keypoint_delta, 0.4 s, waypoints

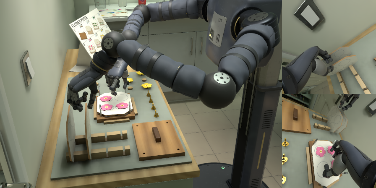R -102 551 1093, 0 100 0, -50 -1 -86, 34, tips 16 13 110, 15 80 111, 6 44 74, -9 40 65, -21 39 59. L -189 453 814, 0 100 0, 99 0 15, 14, tips 15 -33 124, 23 -62 126, 6 -62 125, -10 -40 66, -21 -39 59. Base. Camera 635, -1 46 89, 100 3 0

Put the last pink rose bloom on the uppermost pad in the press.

R463512662509499501492499502t500500500i500500500m500500501r499500501l501500500 L500500501495499499504499500t500500500i500501500m500500500r500500500l499500499 B500500500
